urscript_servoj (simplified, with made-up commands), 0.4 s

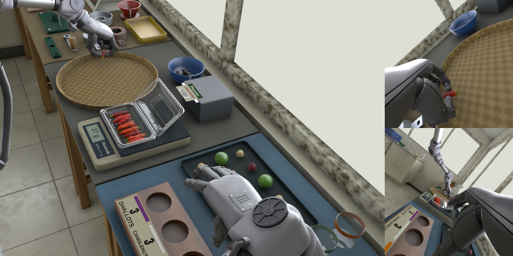R joints -5 25 117 92 -87 -67, 351 -156 887, 0 50 -86, 0 86 50, 96, tips 15 -12 123, 26 105 124, 5 106 125, -16 106 122, -40 102 103. L joints -9 55 76 75 -39 -29, 402 618 769, 0 0 -100, -99 11 0, 0, tips 15 -35 108, 22 -56 109, 5 -43 68, -11 -41 60, -27 -38 55. Torso joints 468. Base. Camera 108 -492 1432, 39 65 -65, 88 -47 6
right: servoj([-0.0793, 0.4420, 2.0400, 1.5976, -1.5239, -1.1747])
right: rq_move(0)
right: set_thumb([0.015, -0.012, 0.123])
right: set_index([0.026, 0.105, 0.124])
right: set_middle([0.005, 0.106, 0.125])
right: set_ring([-0.016, 0.106, 0.122])
right: set_little([-0.040, 0.102, 0.103])
left: servoj([-0.1580, 0.9519, 1.3269, 1.3070, -0.6798, -0.4975])
left: rq_move(255)
left: set_thumb([0.015, -0.035, 0.108])
left: set_index([0.022, -0.056, 0.109])
left: set_middle([0.005, -0.043, 0.068])
left: set_ring([-0.011, -0.041, 0.060])
left: set_little([-0.027, -0.038, 0.055])
set_torso([0.468])
set_base([0.000, 0.000, 0.0000])

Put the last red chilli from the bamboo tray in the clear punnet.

right: servoj([-0.0794, 0.4434, 2.0400, 1.5986, -1.5233, -1.1748])
left: servoj([-0.2632, 1.0539, 1.4767, 1.4012, -0.6696, -0.5206])
left: set_thumb([0.016, -0.039, 0.107])
left: set_index([0.022, -0.052, 0.107])
left: set_middle([0.005, -0.044, 0.065])
left: set_ring([-0.011, -0.042, 0.058])
left: set_little([-0.027, -0.038, 0.053])
set_base([0.000, 0.000, -0.0001])
